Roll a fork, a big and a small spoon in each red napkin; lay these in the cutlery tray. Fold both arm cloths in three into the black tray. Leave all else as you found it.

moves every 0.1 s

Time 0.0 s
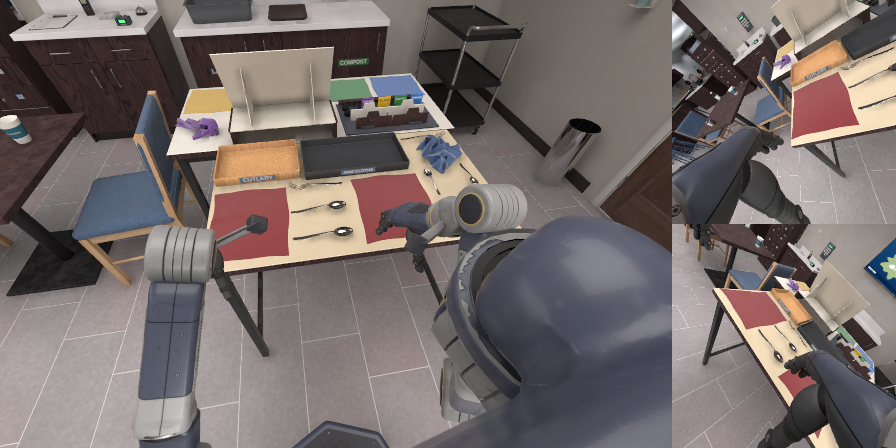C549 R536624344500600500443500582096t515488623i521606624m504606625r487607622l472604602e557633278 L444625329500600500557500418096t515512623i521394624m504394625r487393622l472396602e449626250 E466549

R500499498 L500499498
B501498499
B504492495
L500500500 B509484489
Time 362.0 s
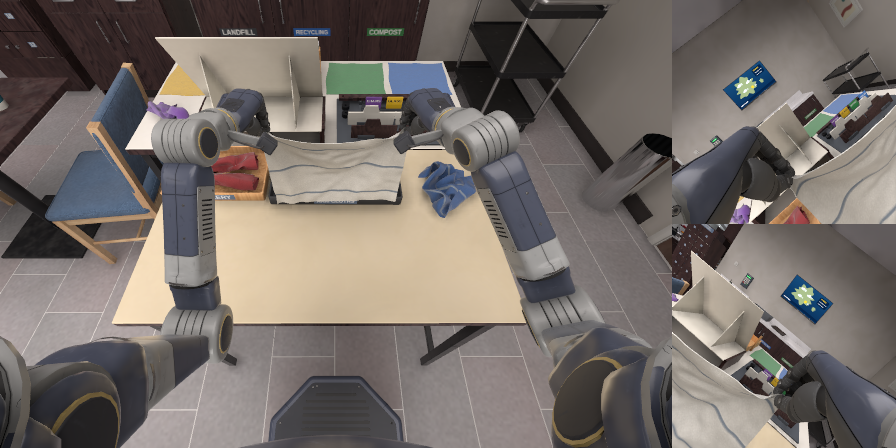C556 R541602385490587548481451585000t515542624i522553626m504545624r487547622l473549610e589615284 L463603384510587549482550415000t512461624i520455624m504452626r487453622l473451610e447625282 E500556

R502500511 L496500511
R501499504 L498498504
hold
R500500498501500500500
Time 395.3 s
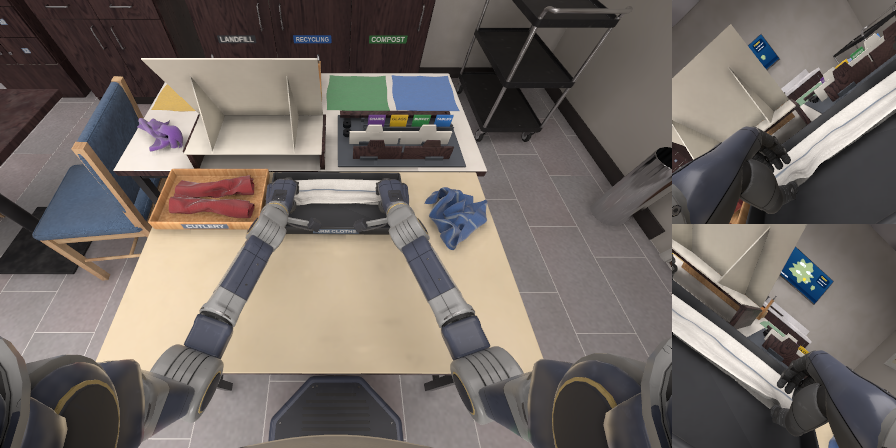C556 R535668387497587549494451587024t515527624i521567625m504567625r488567622l472569609e563632264 L471668387504587549495549413025t515473624i521433625m504433625r487433622l472431609e443631264 E500556

R503485485496500500500i500503500m500503500r500503500 L499485485496500501500t500504500i500496500m500496500r500496500l500496500
R506481484494500500500t500496500i500503500m500504500r500503500l500504500 L497481485494500501500t500504500r500497500l500496500
R509477483493500499500t500497500i500503500r500503500 L495477484492501501500t500504500i500497500m500497500r500496500l500496500
R511474482492500499500t500497500i500503500m500503500r500503500l500503500 L495474482491501500500
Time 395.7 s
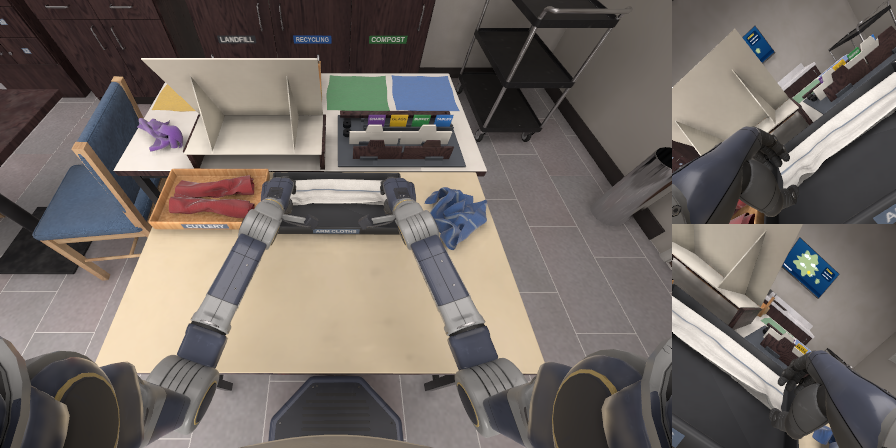C556 R538660380497591541494459591034t515523624i521571625m504572625r487572622l472574609e564632260 L470660380503591541494541409035t515478624i521428625m504428625r487428622l472425609e442632261 E500556

R514475481490500499500l500502500 L495474480490501500500m500498500
R518476480489500499500 L495476479490501501500i500499500
R521477478489500500500 L495478479489501502500
R522480478489500500500 L495480479489502501500
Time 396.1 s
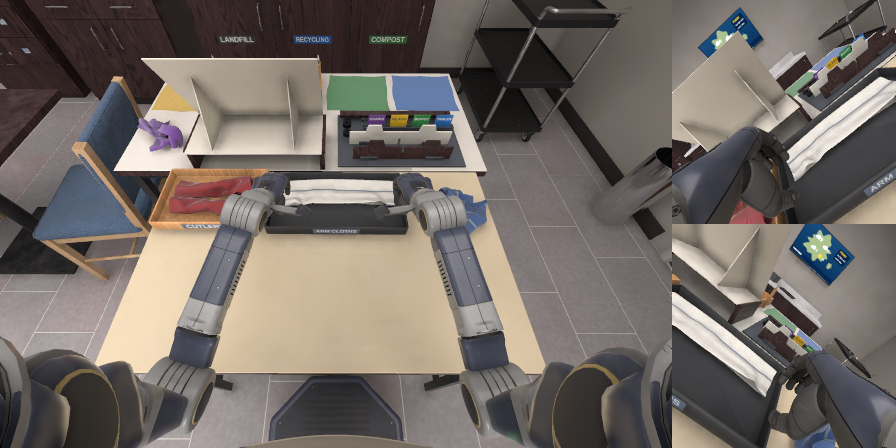C556 R545649371498596527493473596038t515521624i521573625m504573625r487574622l472576609e566632260 L468650370502596526492526404038t515480624i521427625m504426625r487426622l472424609e441632261 E500556

R521482480489500499500 L496482480490502501500
R516486485492500499500e510497508 L497487484492501501500
R510491490495500500500 L498491490494501501500
R505496495497500500500 L498495495
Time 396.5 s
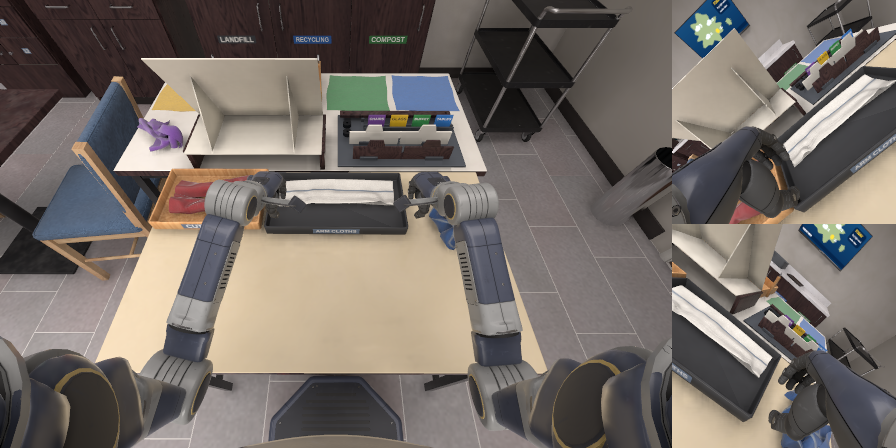C556 R552644364499599515493485599038t515521624i521573625m504573625r487574622l472576609e569631262 L467644363502599514490514402038t515480624i521427625m504426625r487426622l472424609e439631264 E500556

L499498498
hold
L500500499
hold
R503501504
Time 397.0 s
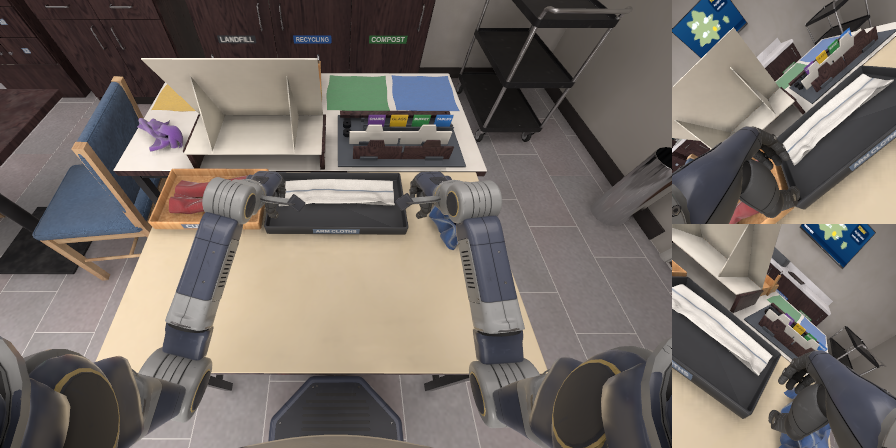C556 R552643363499599514493486599038t515521624i521573625m504573625r487574622l472576609e569631262 L466644363501599514490514402038t515480624i521426625m504426625r487426622l472424609e439631264 E500556

R508503511499500500500i500499500m500499500r500499500l500499500
R514505521497500499500
R520507529496500499500t501502500
R524509534496500500500t500501500i500499500m500499500r500499500
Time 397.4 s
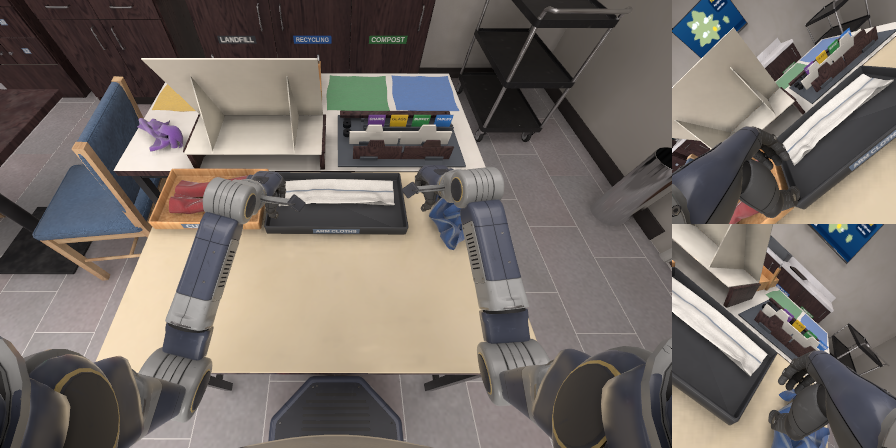C556 R558646372500600510493490599037t515521624i521572625m504573625r487573622l472575609e574628271 L467644363501599514490514402038t515480624i521426625m504426625r487426622l472424609e439631264 E500556

R525510535496500500500t500501500l500499500
R522512531496500500500
R518513525497500500500
R513515518498500499500
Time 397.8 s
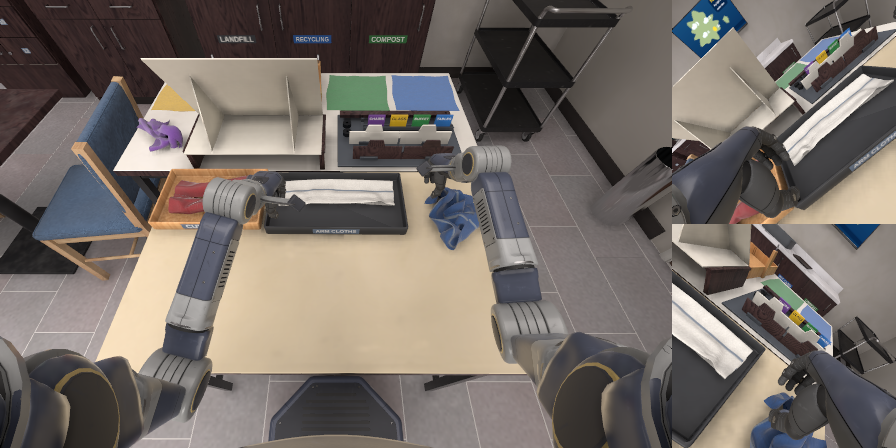C556 R568652385500600503493497600035t515522624i521572625m504572625r487572622l472574609e579621283 L466644363501599514490514402038t515480624i521426625m504426625r487426622l472424609e439631264 E500556

R510517512498499499500
R509517509498499500500
R507516508
R505511506499500500500
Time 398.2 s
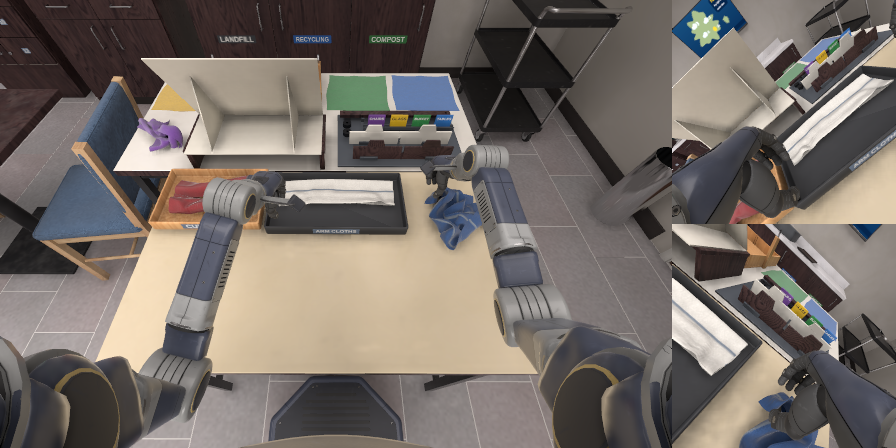C556 R572659391500600500491500600035t515522624i521572625m504572625r487572622l472574609e580617288 L466644363501599514490514402038t515480624i521426625m504426625r487426622l472424609e439631264 E500556

R503507503
hold
hold
R500499498
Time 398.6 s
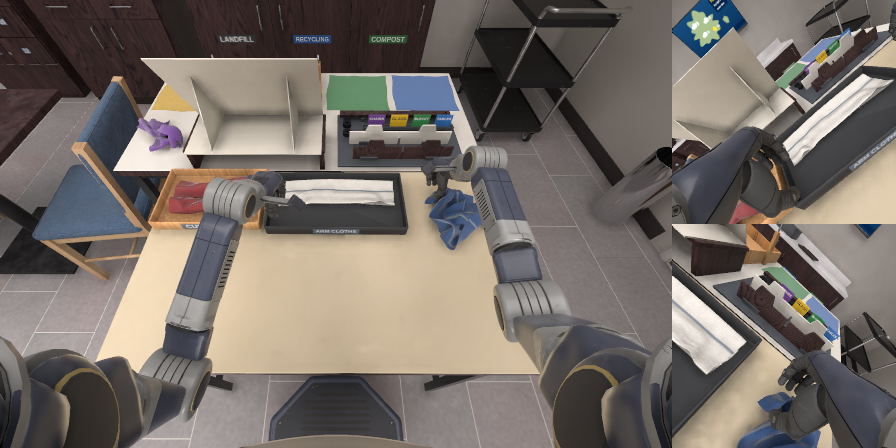C556 R573661392500600499491501600035t515522624i521572625m504572625r487572622l472574609e580617289 L466644363501599514490514402038t515480624i521426625m504426625r487426622l472424609e439631264 E500556

hold
R500500499
R500502500500499499500
R500506501500498499500
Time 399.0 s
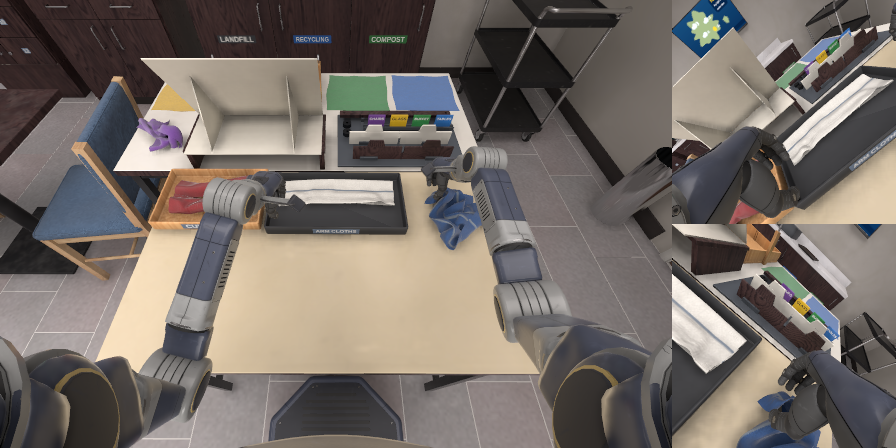C556 R573662392501600499491501600035t515522624i521572625m504572625r487572622l472574609e580617289 L466644363501599514490514402038t515480624i521426625m504426625r487426622l472424609e439631264 E500556

R499511503500497500500
R500515504500497500500
R501515503500497500500
R501514501
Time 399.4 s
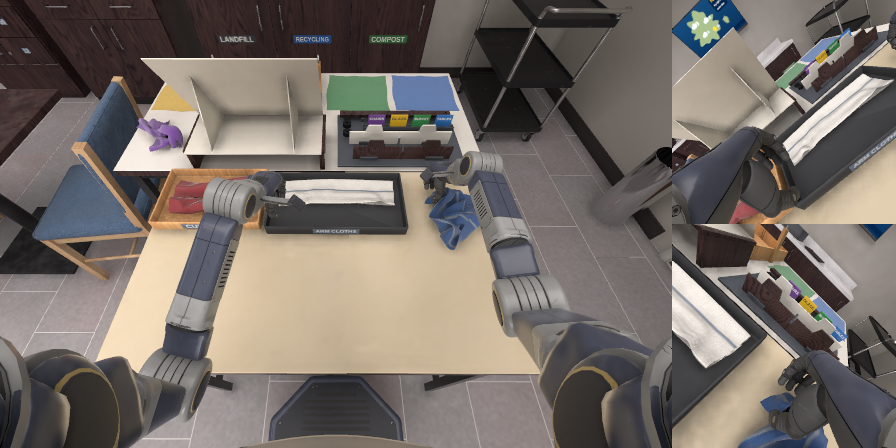C556 R573667393501600498487502599035t515522624i521572625m504572625r487572622l472574609e579615291 L466644363501599514490514402038t515480624i521426625m504426625r487426622l472424609e439631264 E500556

R501513500
R502512499
R502508498
R501505498
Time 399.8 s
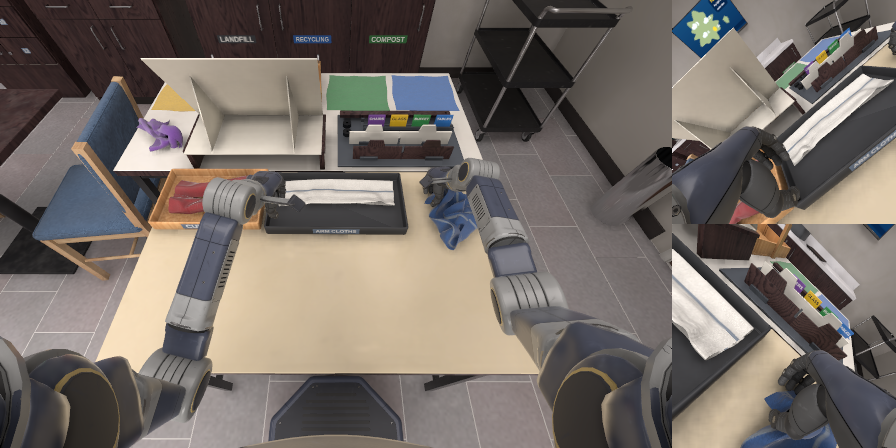C556 R574673394501600498486502599035t515522624i521572625m504572625r487572622l472574609e578615291 L466644363501599514490514402038t515480624i521426625m504426625r487426622l472424609e439631264 E500556

hold
hold
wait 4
R499498499
hold
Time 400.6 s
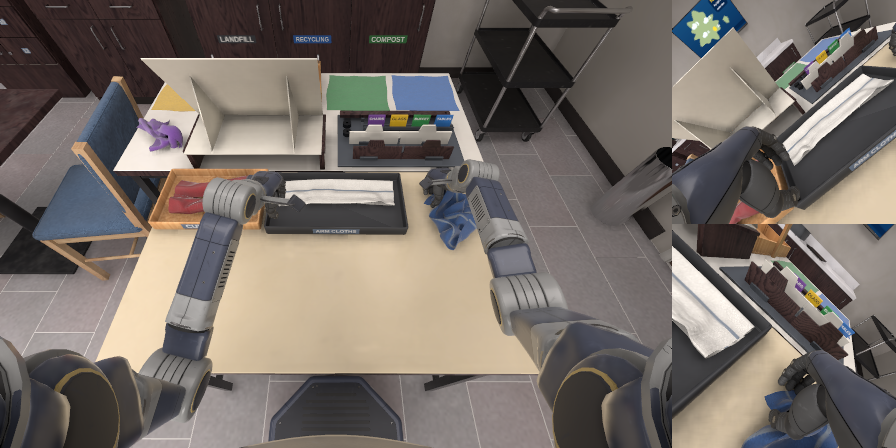C556 R574674394501600498486502599035t515522624i521572625m504572625r487572622l472574609e578615291 L466644363501599514490514402038t515480624i521426625m504426625r487426622l472424609e439631264 E500556

hold
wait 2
R500501499
R500502499
R500502498
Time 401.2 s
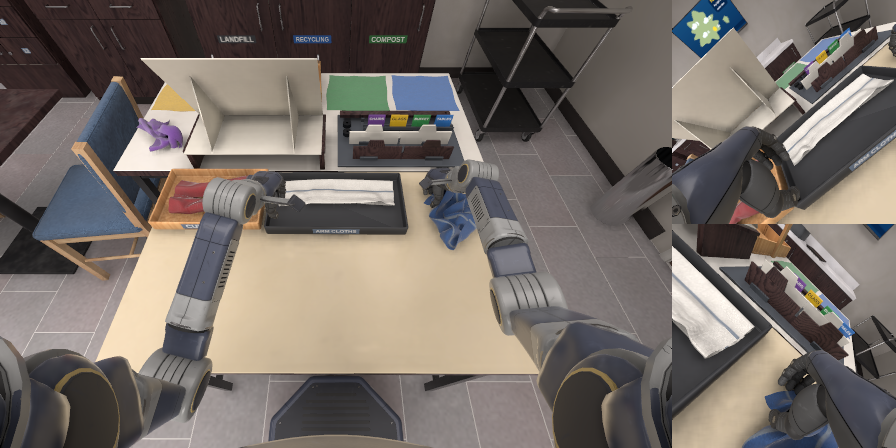C556 R574674394501600499486501599035t515522624i521571625m504572625r487572622l472574609e578615291 L466644363501599514490514402038t515480624i521426625m504426625r487426622l472424609e439631264 E500556

R500503498
hold
R500504498
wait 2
Rt500505500i500496500m500495500r500495500l500495500
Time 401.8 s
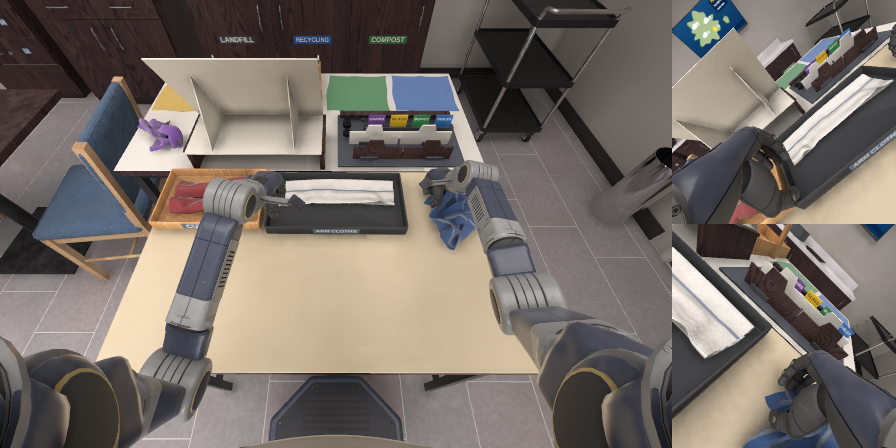C556 R574674394501600499486501599034t515522624i521571625m504571625r487572622l472574609e578615292 L467644363501599514490514402038t515480624i521426625m504426625r487426622l472424609e439631264 E500556

hold
Rt500505500i500496500m500495500r500495500l501495500
Rt500505500i500495500m500495500r500495500l501495500
Rt500506500m500495500r500495500l500495500
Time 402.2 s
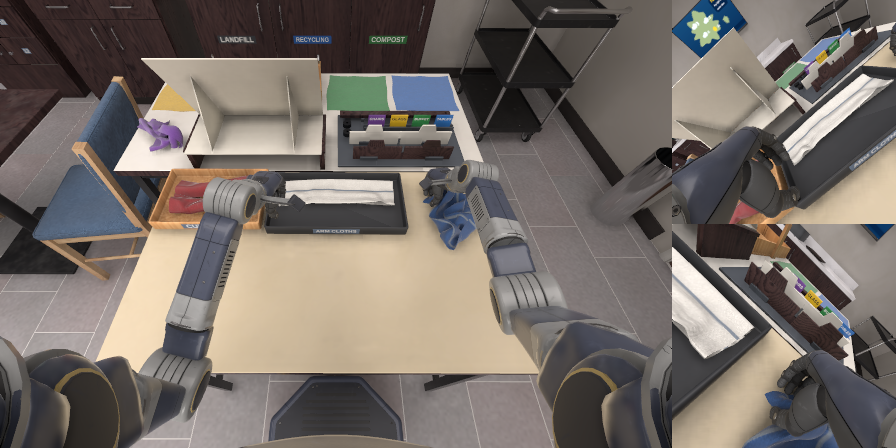C556 R574674394501600499486501599024t515526625i521567625m504564625r487565622l473567609e578615292 L466644363501599514490514402038t515480624i521426625m504426625r487426622l472424609e439631264 E500556

Rt500506500i500495500m500495500r500495500l500495500
Rt500506500i500495500m500495500r500494500l500495500
Rt500507499i500495500m500495500r500494500l500495500
Rt500508499i500495500m500495500r500494500l500495500
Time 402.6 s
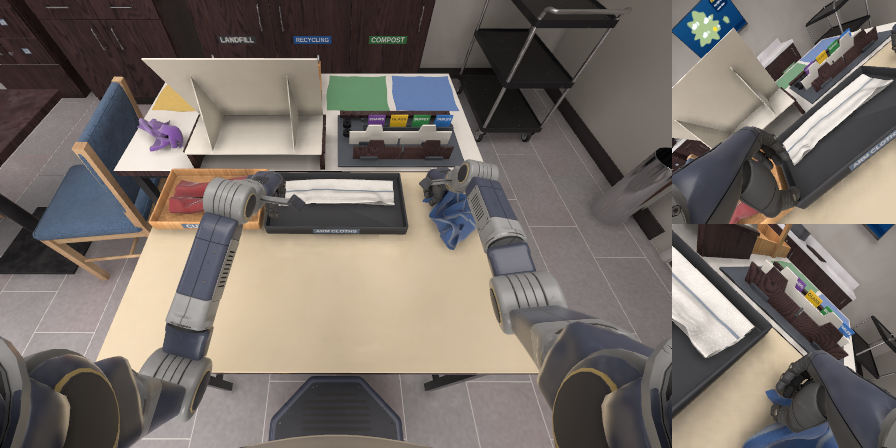C556 R574674394501600499486501599014t515531625i521561626m504558625r487558622l472560609e578615292 L467644363502599514490514402038t515480624i521426625m504426625r487426622l472424609e439631265 E500556

Rt500508499i500495500m500495500r500494500l500495500
Rt500506500i500495500m500495500r500494500l500495500
Rt500505500i500494500m500495500r500494500l500495500
Rt500505500i500494500m500495500r500494500l500495500
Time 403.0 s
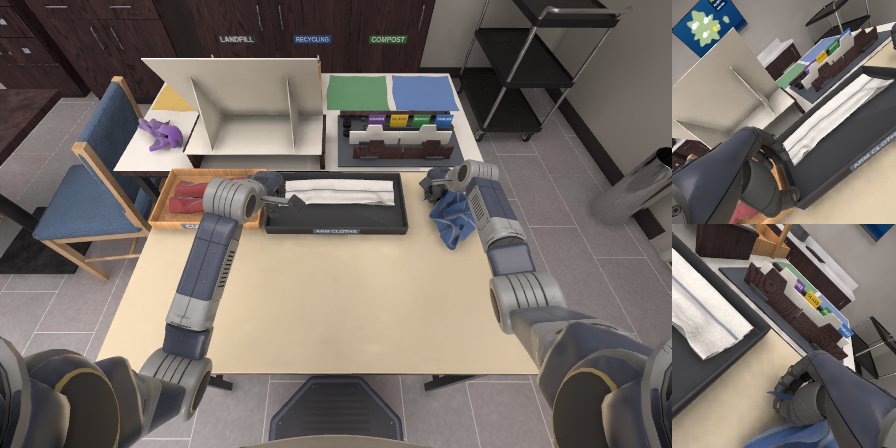C556 R574674395501600499486501599002t515538625i521557626m504552626r487551622l472555609e578615292 L467644363501599514490514402038t515480624i521426625m504426625r487426622l472424609e439631264 E500556

Rt500505500i500493500m500495500l500495500
R500504496t500506499i500492498m500495499
Rt500506499m500498499
R500505496t501509497i499494498m500496498l501499500
Rt501515495i498492497m500495497
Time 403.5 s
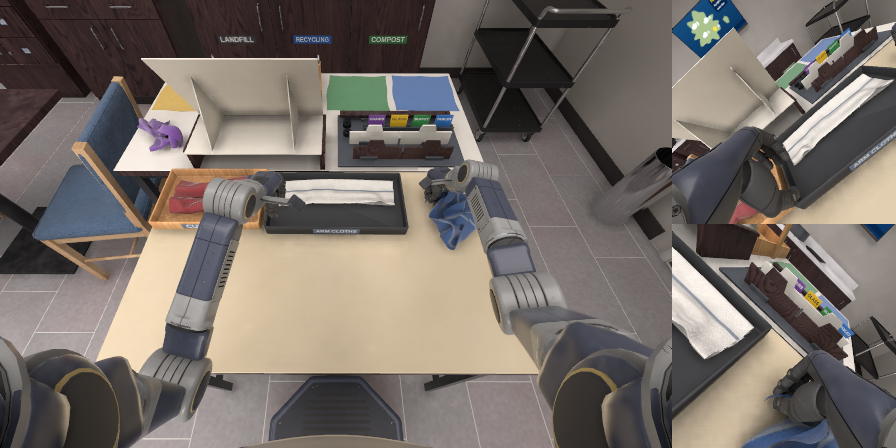C556 R574674394501600499486501599000t515539625i522553626m504550626r487547622l472549609e578615292 L467644363501599514490514402038t515480624i521426625m504426625r487426622l472424609e439631264 E500556

Rt502518493i498490496m501494497
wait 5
R500504498
hold
hold
hold
R500504498499500500500
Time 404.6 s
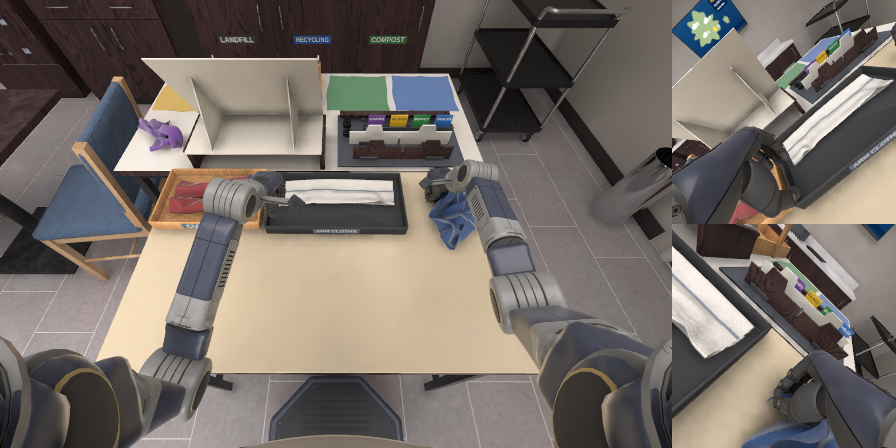C556 R574674394501600499486501599000t515540625i521552626m505550626r487547622l473549609e578615292 L466644363501599514490514402038t515480624i521426625m504426625r487426622l472424609e439631264 E500556

hold
hold
hold
R500504497499500500500
hold
hold
R500504497499500500500
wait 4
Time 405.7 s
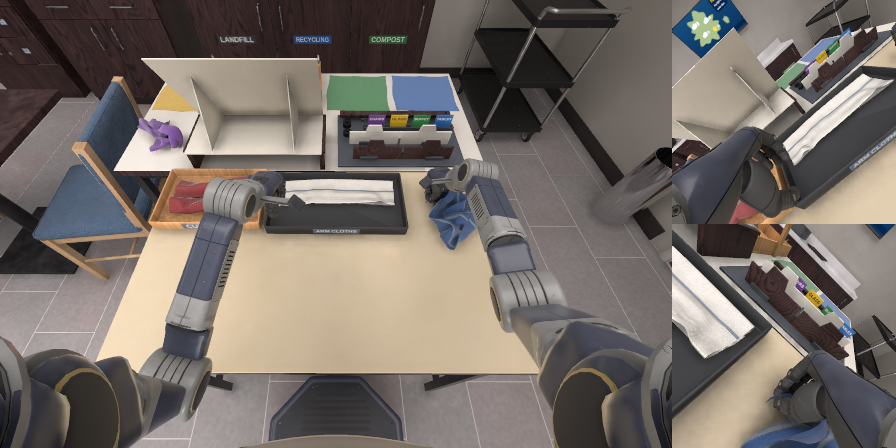C556 R574674394501600498486502599000t515540625i521552626m505550626r487547622l473549609e578615293 L466644363501599514490514402038t515480624i521426625m504426625r487426622l472424609e439631264 E500556

R500499498t502519493i499490496m500494497
R500493498500500500500t502520493i499489496 L500499499501501499500
R500486498502500500500m500493497 L500498498502502499500
R500482497 L499497496503502500500
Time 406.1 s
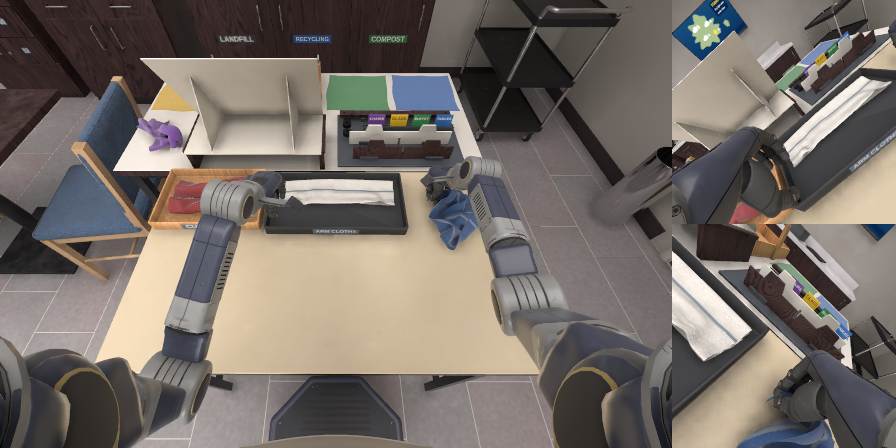C556 R574671393501600499486501599000t515540625i521552626m504550626r487547622l473549609e579615291 L466643362502599515488516402038t515480624i521426625m504426625r487426622l472424609e439631263 E500556

R499478497501500501500t502520492 L499497495504503500500
R500475497502500501500i499488495 L499497495505504499500
R501471496504499501500 L499496493505505498500
R500467494506499501500 L499495491506505498500
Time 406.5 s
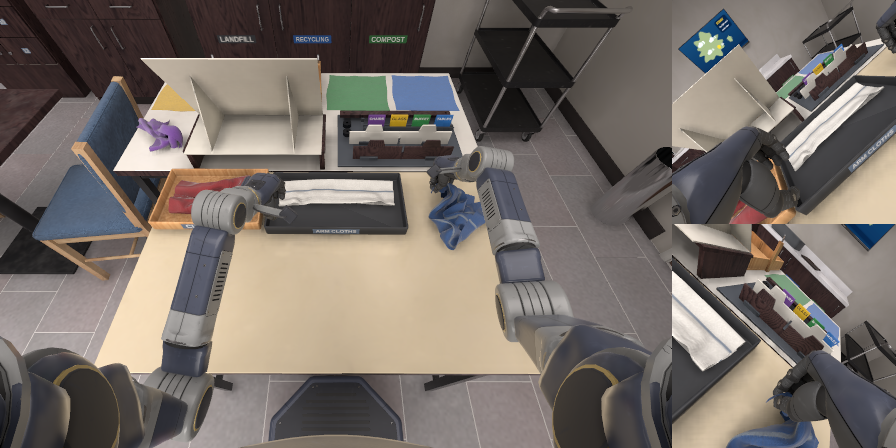C556 R574659393499600503485497599000t515541625i522552626m504550626r487547622l473549609e580617289 L466642361505597522482523404038t515480624i521426625m504426625r487426622l472424609e441632258 E500556

R500462491508499501500 L499494488507505498500
R501458489510499502500 L499493486508506498500
R501457488510499502500 L499492486509506498500
R501457489510499502500 L499492486508506498500
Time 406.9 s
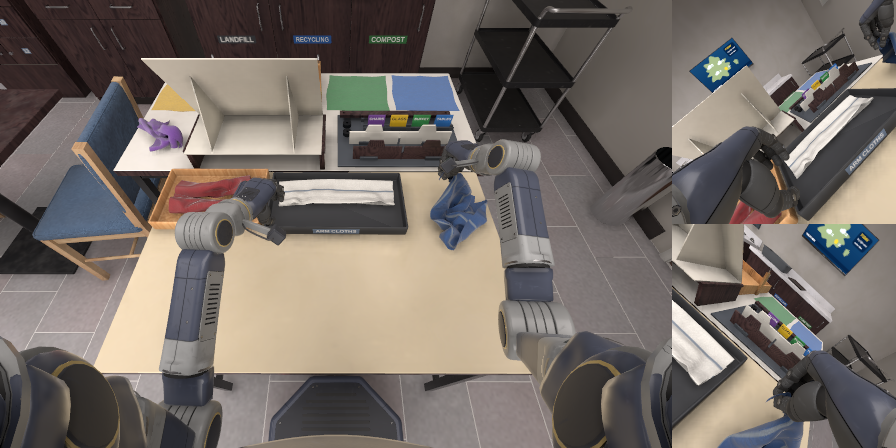C556 R575641389497598518484482597000t515541625i522552626m504550626r487547622l473549609e581620282 L466638356510594534475535410038t515480624i521426625m504426625r487426622l472424609e447634248 E500556

R501458489510499502500 L499493486508507497500
R500458489511499502500e504503490 L498493486508507497500
R498457489511498502500 L498493487508506498500
R496457488511498502500 L499493487507506498500
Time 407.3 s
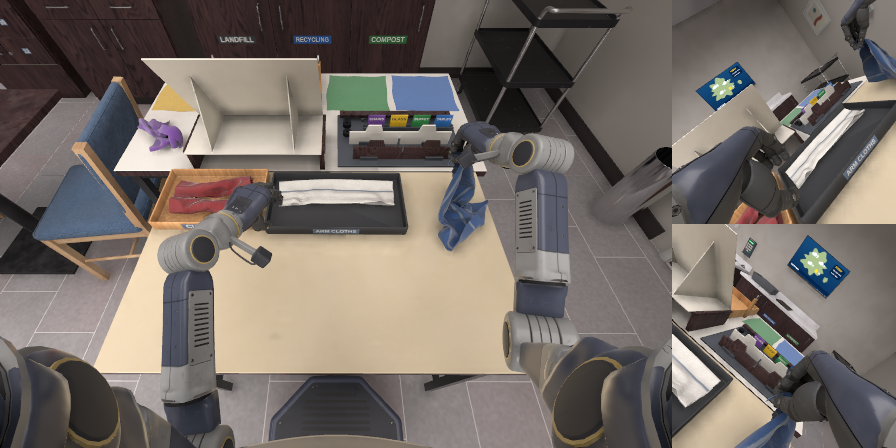C556 R575625386494595532483467593000t515541625i522551626m504550626r487547622l473549609e582622278 L466636351517589542469545417038t515480624i521426625m504426625r487426622l472424609e454633239 E500556

R494458487511498502500 L499494487506507497500
R493458486511497502500 L498494488505507497500
R492457486511496503500 L498494489505506497500
R491457487511496503500 L499494489505506497500
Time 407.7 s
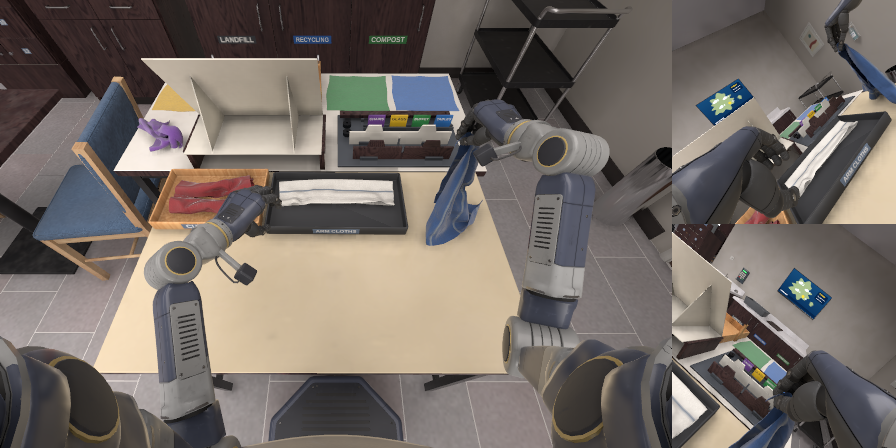C556 R571604380488586549480450584000t515541625i522551626m504550626r487547622l473549609e582623276 L466632346526584548462554425038t515480624i521426625m504426625r487426622l472424609e458632235 E500556

R491457487511497503500 L499494488505507497500
R491457486511497503500 L498494488505507497500
R491458486511497503500 L498495488505507497500
R491458486511497503500 L499495489505507497500
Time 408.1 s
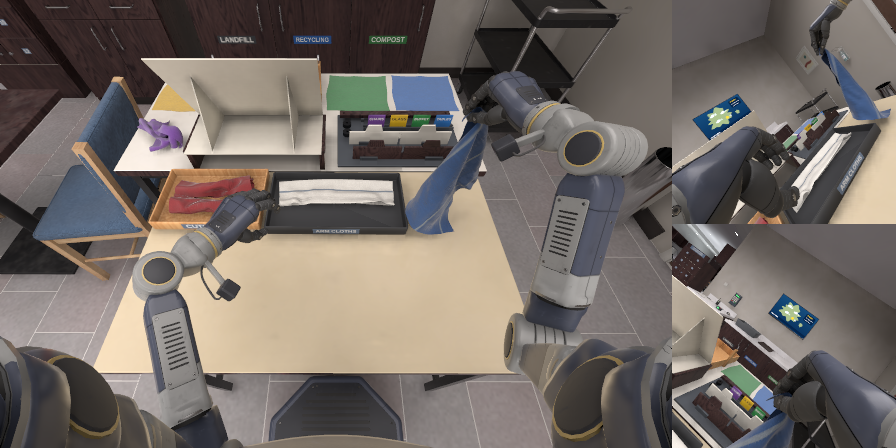C556 R567585375482577562479436574000t515541625i522551626m504550626r487547622l473549609e582623276 L466630342534579551457562434038t515480624i521426625m504426625r487426622l472424609e461632233 E500556

R491460487511497503500 L499495490505506497500
R492464489510497503500e507495504 L499495490504505497500
R494474492507497502500 L499496492503504498500
R496483494504498501500 L499497495502503499500
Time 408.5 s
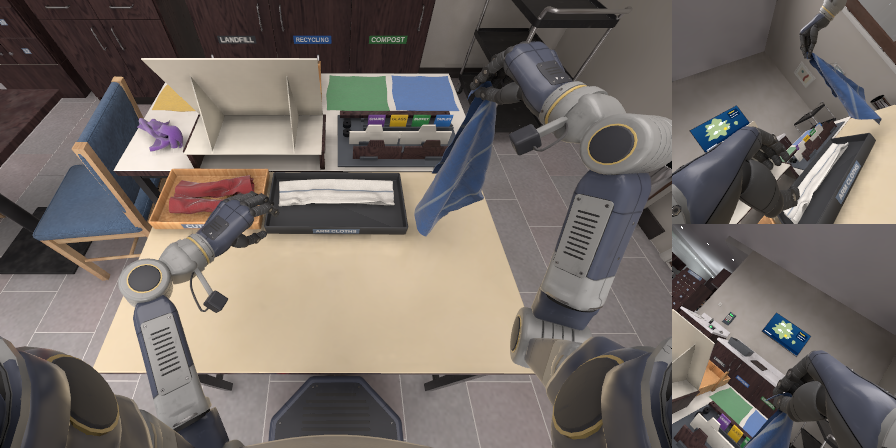C556 R564571372477568570479426564000t515541625i522551626m504550626r487547622l473549609e585621278 L466628338540574553455567441038t515480624i521426625m504426625r487426622l472424609e463631233 E500556

R498492497
R499497498501500500500
hold
hold
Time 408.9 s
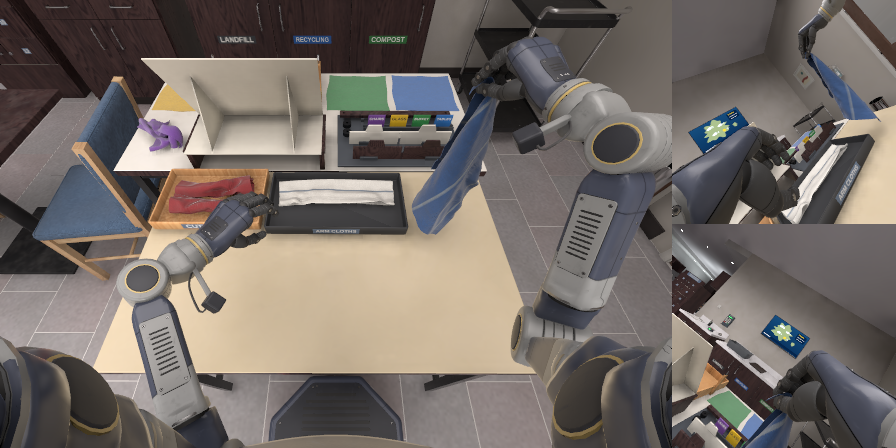C556 R564570371477567571479426563000t515541625i522551626m504550626r487547622l473549609e585621278 L466628338541574553455567441038t515480624i521426625m504426625r487426622l472424609e463631233 E500556

hold
hold
R499500499
hold
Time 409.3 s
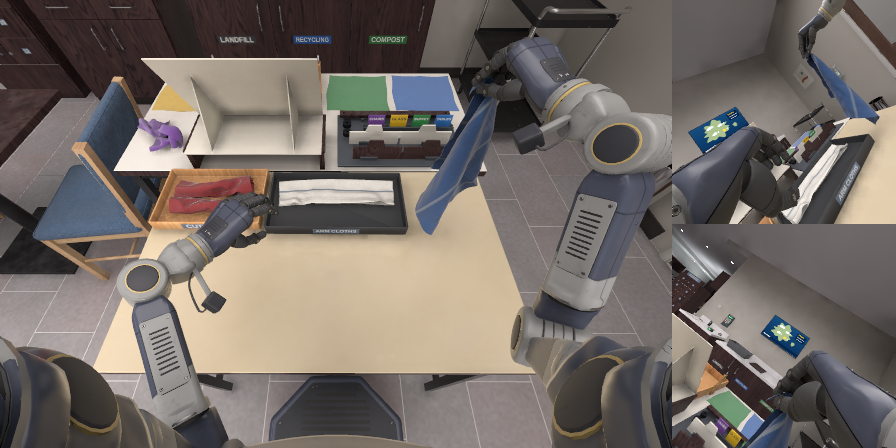C556 R564570371477567571479426563000t515541625i522551626m504550626r487547622l473549609e585621278 L466628338541574553455567441038t515480624i521426625m504426625r487426622l472424609e463631233 E500556

hold
hold
hold
hold
